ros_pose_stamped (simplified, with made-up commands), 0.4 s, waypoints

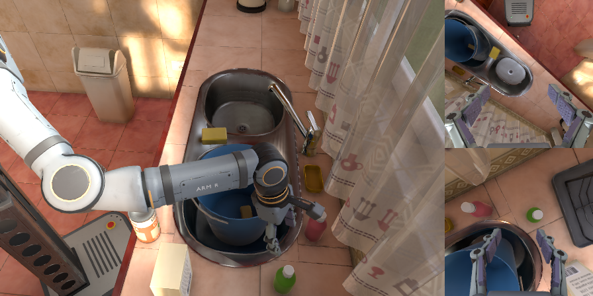R 454 -675 1049, 13 -27 -96, -93 -36 -2, 70. L 608 -20 1424, 0 0 -100, 0 100 0, 106. Camera 146 -854 1708, 40 54 -74, 80 -60 0
right_pose: {position: {x: 0.4538, y: -0.6751, z: 1.0492}, orientation: {x: 0.815, y: -0.559, z: 0.129, w: 0.075}}
right_gripper: {position: 0.0702}
left_pose: {position: {x: 0.6080, y: -0.0198, z: 1.4236}, orientation: {x: 0.001, y: -1.000, z: -0.002, w: 0.002}}
left_gripper: {position: 0.1060}

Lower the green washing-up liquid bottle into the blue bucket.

right_pose: {position: {x: 0.4226, y: -0.7137, z: 1.0496}, orientation: {x: 0.791, y: -0.593, z: 0.119, w: 0.090}}
left_pose: {position: {x: 0.6077, y: -0.0197, z: 1.4236}, orientation: {x: 0.001, y: -1.000, z: -0.002, w: 0.002}}
